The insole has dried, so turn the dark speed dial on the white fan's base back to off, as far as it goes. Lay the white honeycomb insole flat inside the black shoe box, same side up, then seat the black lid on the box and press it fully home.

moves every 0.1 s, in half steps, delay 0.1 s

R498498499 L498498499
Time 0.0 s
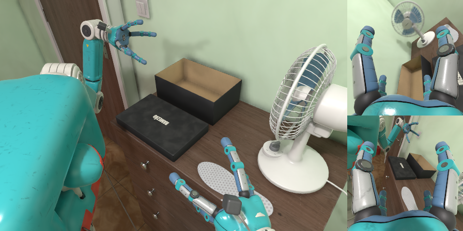C541 R511595315462507592586540532126t500427623i572500623m500572623r428500623e482634234 L467591446587509452452502412126t500573623i573500623m500427623r427500623e403653455

hold
hold
L499498502
hold
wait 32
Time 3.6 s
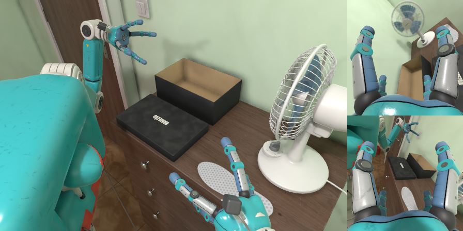C541 R511595315462507592586540532126t500427623i572500623m500572623r428500623e482634234 L467591446587509452452502412126t500573623i573500623m500427623r427500623e403653455

hold
hold
hold
hold
hold
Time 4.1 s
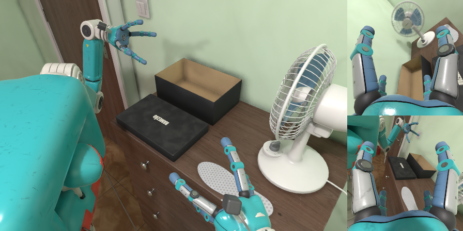C541 R511595315462507592586540532126t500427623i572500623m500572623r428500623e482634234 L467591446587509452452502412126t500573623i573500623m500427623r427500623e403653455

hold
hold
hold
hold
hold
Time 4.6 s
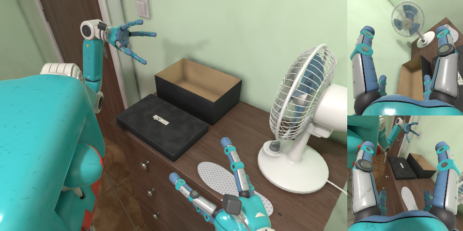C541 R511595315462507592586540532126t500427623i572500623m500572623r428500623e482634234 L467591446587509452452502412126t500573623i573500623m500427623r427500623e403653455

hold
hold
hold
hold
hold
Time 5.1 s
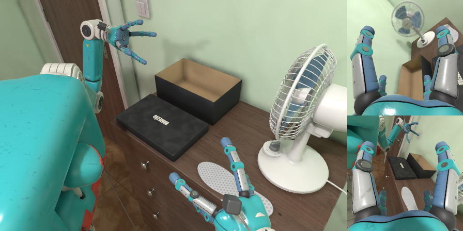C541 R511595315462507592586540532126t500427623i572500623m500572623r428500623e482634234 L467591446587509452452502412126t500573623i573500623m500427623r427500623e403653455

hold
hold
hold
hold
hold
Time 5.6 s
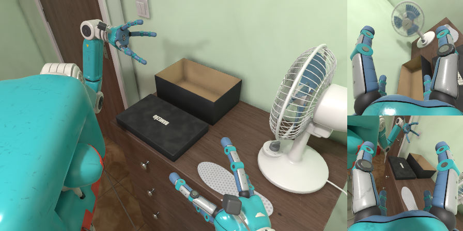C541 R511595315462507592586540532126t500427623i572500623m500572623r428500623e482634234 L467591446587509452452502412126t500573623i573500623m500427623r427500623e403653455

hold
hold
hold
hold
hold
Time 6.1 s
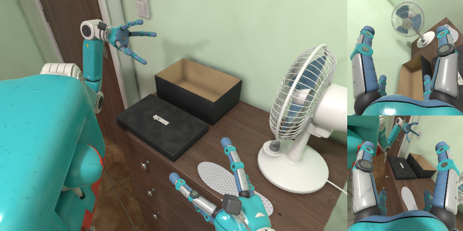C541 R511595315462507592586540532126t500427623i572500623m500572623r428500623e482634234 L467591446587509452452502412126t500573623i573500623m500427623r427500623e403653455

hold
hold
hold
hold
hold
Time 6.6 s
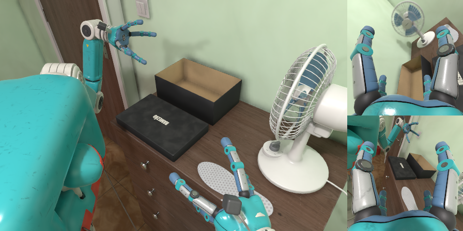C541 R511595315462507592586540532126t500427623i572500623m500572623r428500623e482634234 L467591446587509452452502412126t500573623i573500623m500427623r427500623e403653455

hold
hold
hold
hold
hold
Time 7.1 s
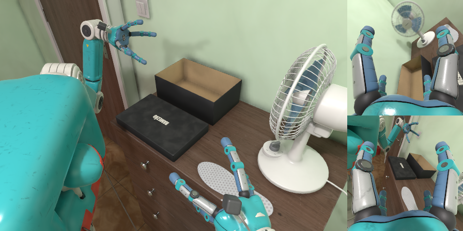C541 R511595315462507592586540532126t500427623i572500623m500572623r428500623e482634234 L467591446587509452452502412126t500573623i573500623m500427623r427500623e403653455

hold
hold
hold
hold
hold
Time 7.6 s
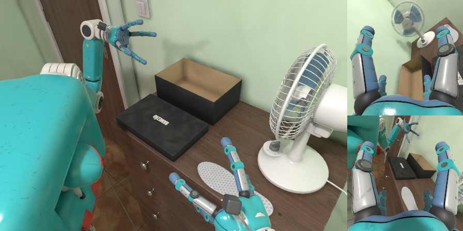C541 R511595315462507592586540532126t500427623i572500623m500572623r428500623e482634234 L467591446587509452452502412126t500573623i573500623m500427623r427500623e403653455

hold
hold
hold
hold
hold
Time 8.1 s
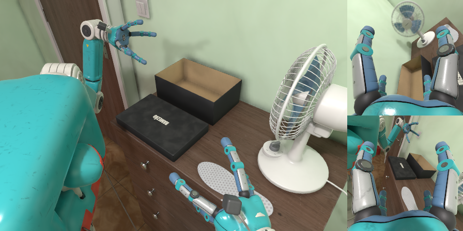C541 R511595315462507592586540532126t500427623i572500623m500572623r428500623e482634234 L467591446587509452452502412126t500573623i573500623m500427623r427500623e403653455

hold
hold
hold
hold
hold
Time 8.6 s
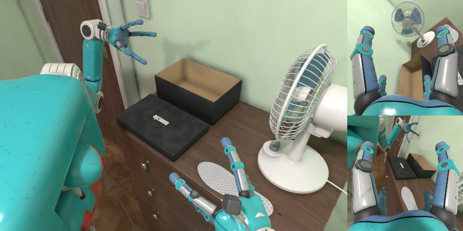C541 R511595315462507592586540532126t500427623i572500623m500572623r428500623e482634234 L467591446587509452452502412126t500573623i573500623m500427623r427500623e403653455

hold
hold
hold
hold
hold
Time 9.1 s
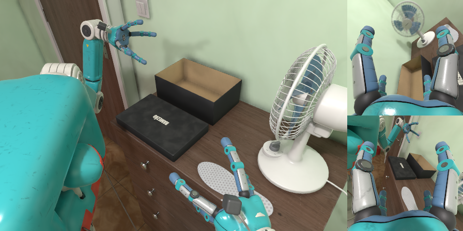C541 R511595315462507592586540532126t500427623i572500623m500572623r428500623e482634234 L467591446587509452452502412126t500573623i573500623m500427623r427500623e403653455

hold
hold
hold
hold
hold
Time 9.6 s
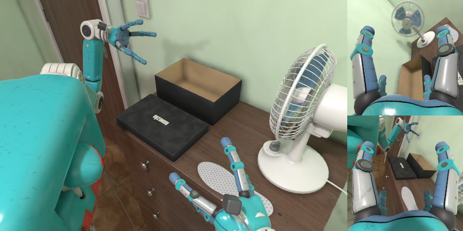C541 R511595315462507592586540532126t500427623i572500623m500572623r428500623e482634234 L467591446587509452452502412126t500573623i573500623m500427623r427500623e403653455

hold
hold
hold
hold
hold
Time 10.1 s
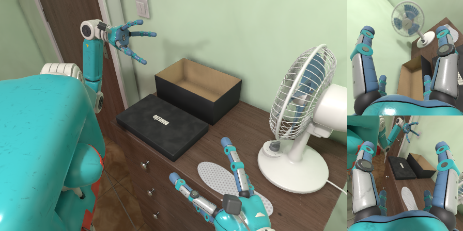C541 R511595315462507592586540532126t500427623i572500623m500572623r428500623e482634234 L467591446587509452452502412126t500573623i573500623m500427623r427500623e403653455

hold
hold
hold
hold
hold
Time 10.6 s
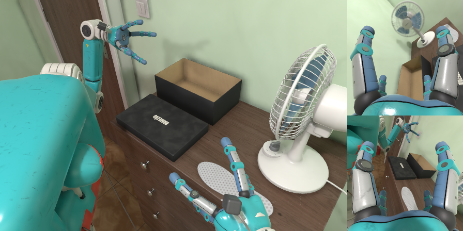C541 R511595315462507592586540532126t500427623i572500623m500572623r428500623e482634234 L467591446587509452452502412126t500573623i573500623m500427623r427500623e403653455

hold
hold
hold
hold
hold
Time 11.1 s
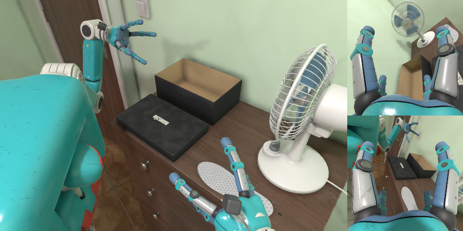C541 R511595315462507592586540532126t500427623i572500623m500572623r428500623e482634234 L467591446587509452452502412126t500573623i573500623m500427623r427500623e403653455

hold
hold
hold
hold
hold
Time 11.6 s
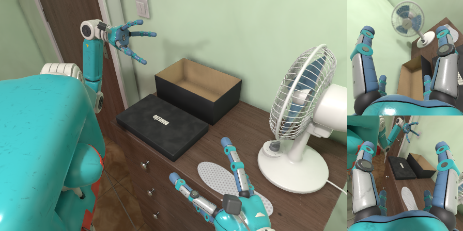C541 R511595315462507592586540532126t500427623i572500623m500572623r428500623e482634234 L467591446587509452452502412126t500573623i573500623m500427623r427500623e403653455

hold
hold
hold
hold
hold
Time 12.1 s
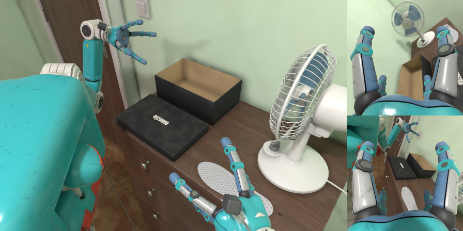C541 R511595315462507592586540532126t500427623i572500623m500572623r428500623e482634234 L467591446587509452452502412126t500573623i573500623m500427623r427500623e403653455

hold
hold
hold
hold
hold
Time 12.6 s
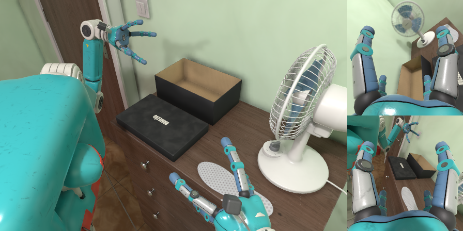C541 R511595315462507592586540532126t500427623i572500623m500572623r428500623e482634234 L467591446587509452452502412126t500573623i573500623m500427623r427500623e403653455

hold
hold
hold
hold
hold
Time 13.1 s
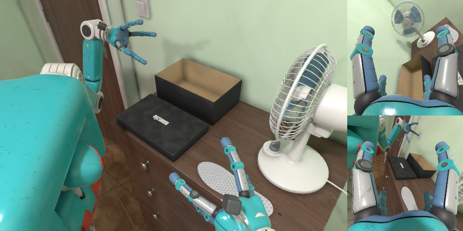C541 R511595315462507592586540532126t500427623i572500623m500572623r428500623e482634234 L467591446587509452452502412126t500573623i573500623m500427623r427500623e403653455

hold
hold
hold
hold
hold
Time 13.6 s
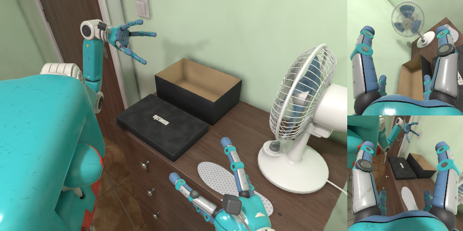C541 R511595315462507592586540532126t500427623i572500623m500572623r428500623e482634234 L467591446587509452452502412126t500573623i573500623m500427623r427500623e403653455

hold
hold
hold
hold
hold
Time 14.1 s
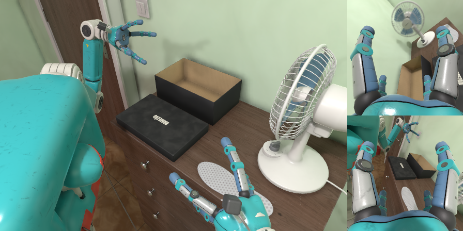C541 R511595315462507592586540532126t500427623i572500623m500572623r428500623e482634234 L467591446587509452452502412126t500573623i573500623m500427623r427500623e403653455

hold
hold
hold
hold
hold
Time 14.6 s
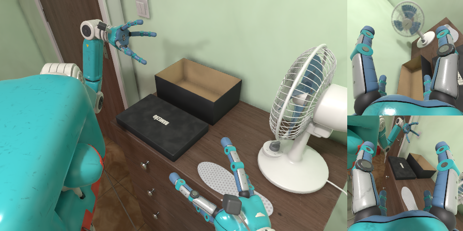C541 R511595315462507592586540532126t500427623i572500623m500572623r428500623e482634234 L467591446587509452452502412126t500573623i573500623m500427623r427500623e403653455

hold
hold
hold
hold
hold
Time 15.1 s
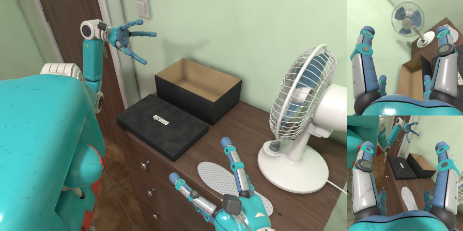C541 R511595315462507592586540532126t500427623i572500623m500572623r428500623e482634234 L467591446587509452452502412126t500573623i573500623m500427623r427500623e403653455

hold
hold
hold
hold
hold
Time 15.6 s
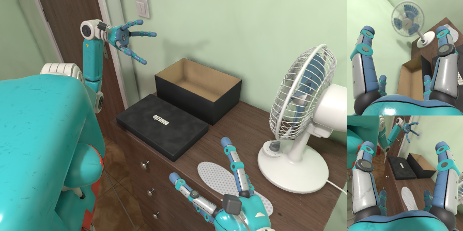C541 R511595315462507592586540532126t500427623i572500623m500572623r428500623e482634234 L467591446587509452452502412126t500573623i573500623m500427623r427500623e403653455

hold
hold
hold
hold
hold
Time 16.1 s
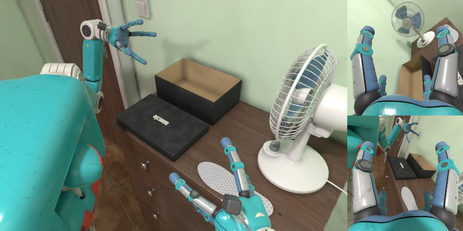C541 R511595315462507592586540532126t500427623i572500623m500572623r428500623e482634234 L467591446587509452452502412126t500573623i573500623m500427623r427500623e403653455

hold
hold
hold
hold
hold
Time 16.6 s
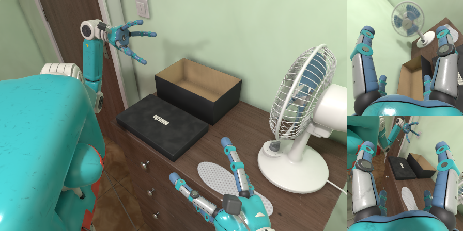C541 R511595315462507592586540532126t500427623i572500623m500572623r428500623e482634234 L467591446587509452452502412126t500573623i573500623m500427623r427500623e403653455

hold
hold
hold
hold
hold
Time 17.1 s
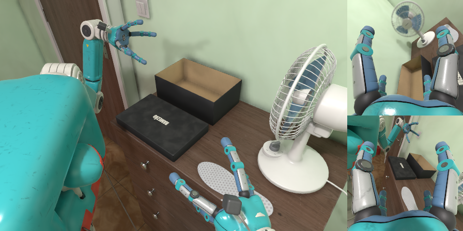C541 R511595315462507592586540532126t500427623i572500623m500572623r428500623e482634234 L467591446587509452452502412126t500573623i573500623m500427623r427500623e403653455

hold
hold
hold
hold
hold
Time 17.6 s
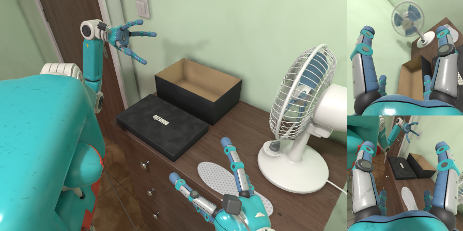C541 R511595315462507592586540532126t500427623i572500623m500572623r428500623e482634234 L467591446587509452452502412126t500573623i573500623m500427623r427500623e403653455

hold
hold
hold
hold
hold
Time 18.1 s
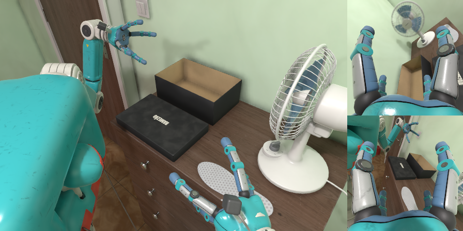C541 R511595315462507592586540532126t500427623i572500623m500572623r428500623e482634234 L467591446587509452452502412126t500573623i573500623m500427623r427500623e403653455

hold
hold
hold
hold
hold
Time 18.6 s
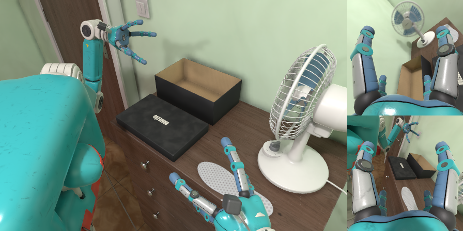C541 R511595315462507592586540532126t500427623i572500623m500572623r428500623e482634234 L467591446587509452452502412126t500573623i573500623m500427623r427500623e403653455

hold
hold
hold
hold
hold
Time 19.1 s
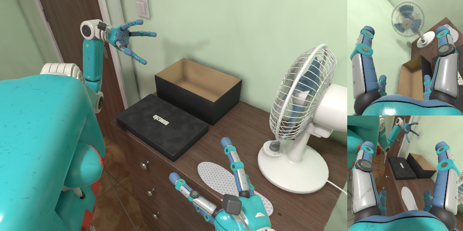C541 R511595315462507592586540532126t500427623i572500623m500572623r428500623e482634234 L467591446587509452452502412126t500573623i573500623m500427623r427500623e403653455

hold
hold
hold
hold
hold
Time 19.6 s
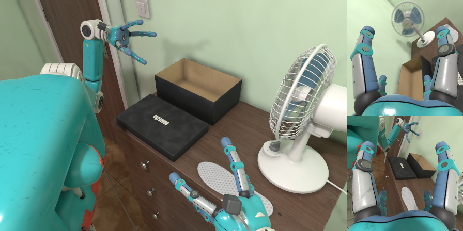C541 R511595315462507592586540532126t500427623i572500623m500572623r428500623e482634234 L467591446587509452452502412126t500573623i573500623m500427623r427500623e403653455

hold
hold
hold
hold
hold
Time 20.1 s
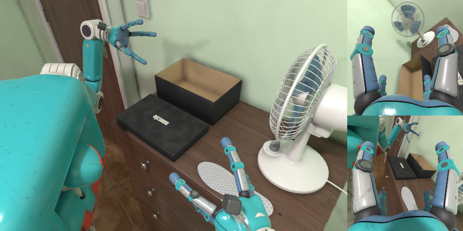C541 R511595315462507592586540532126t500427623i572500623m500572623r428500623e482634234 L467591446587509452452502412126t500573623i573500623m500427623r427500623e403653455

hold
hold
hold
hold
hold
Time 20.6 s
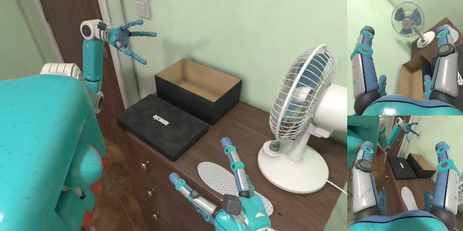C541 R511595315462507592586540532126t500427623i572500623m500572623r428500623e482634234 L467591446587509452452502412126t500573623i573500623m500427623r427500623e403653455

hold
hold
hold
hold
hold
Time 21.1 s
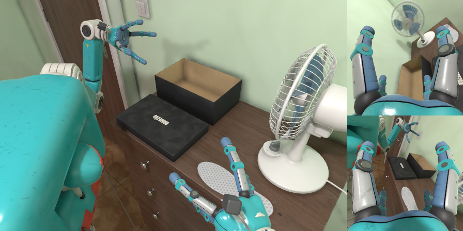C541 R511595315462507592586540532126t500427623i572500623m500572623r428500623e482634234 L467591446587509452452502412126t500573623i573500623m500427623r427500623e403653455

hold
hold
hold
hold
hold
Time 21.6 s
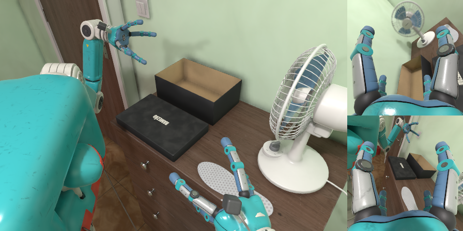C541 R511595315462507592586540532126t500427623i572500623m500572623r428500623e482634234 L467591446587509452452502412126t500573623i573500623m500427623r427500623e403653455

hold
hold
hold
hold
hold
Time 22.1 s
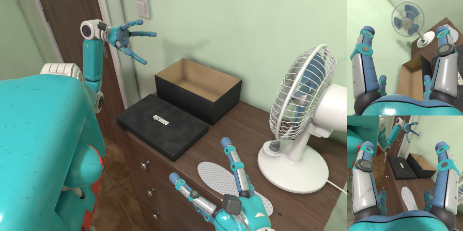C541 R511595315462507592586540532126t500427623i572500623m500572623r428500623e482634234 L467591446587509452452502412126t500573623i573500623m500427623r427500623e403653455

hold
hold
hold
hold
hold
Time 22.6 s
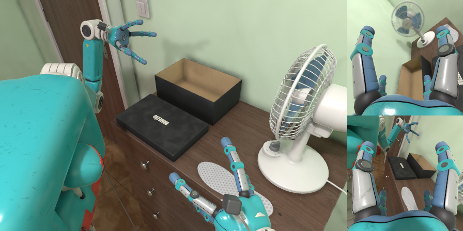C541 R511595315462507592586540532126t500427623i572500623m500572623r428500623e482634234 L467591446587509452452502412126t500573623i573500623m500427623r427500623e403653455

hold
hold
Lt500499500
Lt500485506i493500503m500507503r507500503
Lt500457509i477500508m500523508r523500508
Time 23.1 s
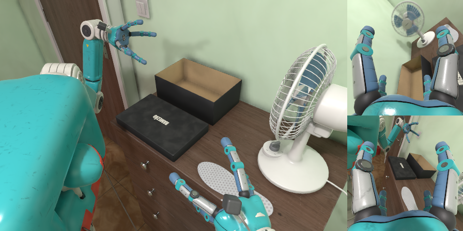C541 R511595315462507592586540532126t500427623i572500623m500572623r428500623e482634234 L467591446587509452452502412126t500572623i573500623m500427623r427500623e403653455

Lt500433501i458500508m500542508r542500508
Lt500422482i458500505m500542505r542500505
Li464500500m500536500r536500500
Li479500499m500521499r521500499
Lt500492494i494500500m500506500r506500500
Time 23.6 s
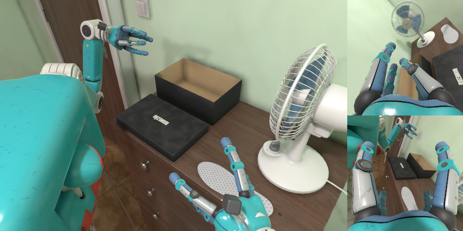C541 R511595315462507592586540532126t500427623i572500623m500572623r428500623e482634234 L467591446587509452452502412002t500486618i529500632m500471632r471500632e403653455

Lt500498499i496500498m500507497r504500498
Lt500507505i494500487m500510488r506500487
Lt500513507i496500472m500511471r504500472
Lt500516508i500500465m500503463r500500465
Lt500518509i506500473m500502468r494500473
